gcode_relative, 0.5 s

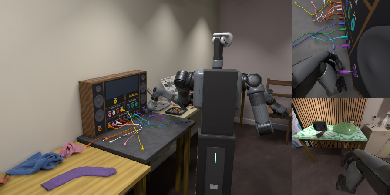R 309 -497 136, 48 -24 -84, -61 -78 -13, 10, tips 17 28 107, 26 65 109, 6 44 75, -13 40 67. L 543 550 48, 53 36 -77, 84 -12 53, 9, tips 17 -28 107, 26 -64 109, 6 -44 77, -13 -41 67. Base. Camera -1494 158 702, 95 19 -25, 19 -98 -1

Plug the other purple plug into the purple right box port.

T1 G91 G1 X0.0 Y0.0 Z0.0 A0.0 B0.0 C0.0 S10.1
T2 G91 G1 X-3.1 Y1.9 Z-1.6 A0.0 B0.0 C0.0 S5.2
T2 M100 (thumb) 0.1 -3.5 -0.1
T2 M100 (index) -0.1 4.0 -0.1
T2 M100 (middle) 0.0 0.0 -2.7
